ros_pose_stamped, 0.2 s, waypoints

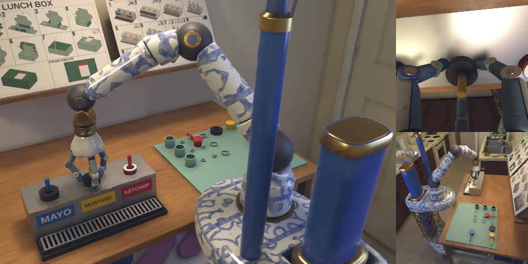R 395 371 131, 0 1 -100, -58 -81 0, 48, tips 0 -32 147, 28 16 147, -27 16 147. Base. Camera -550 630 790, 73 -49 -47, -54 -84 2
pose: {position: {x: 0.3951, y: 0.3712, z: 0.1310}, orientation: {x: -0.952, y: 0.305, z: 0.002, w: 0.003}}
gripper: {position: 0.0475}
thumb: {thumb_x: 0.0000, thumb_y: -0.0324, thumb_z: 0.1466}
index: {index_x: 0.0276, index_y: 0.0156, index_z: 0.1469}
middle: {middle_x: -0.0270, middle_y: 0.0156, middle_z: 0.1467}
base: {forward: 0.0000, left: 0.0000, turn_left: 0.000}

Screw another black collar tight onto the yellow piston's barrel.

pose: {position: {x: 0.3943, y: 0.3710, z: 0.1307}, orientation: {x: -0.947, y: 0.322, z: 0.002, w: 0.003}}
gripper: {position: 0.0305}
thumb: {thumb_x: 0.0000, thumb_y: -0.0204, thumb_z: 0.1426}
index: {index_x: 0.0126, index_y: 0.0076, index_z: 0.1409}
middle: {middle_x: -0.0130, middle_y: 0.0076, middle_z: 0.1407}
base: {forward: 0.0000, left: 0.0001, turn_left: 0.000}
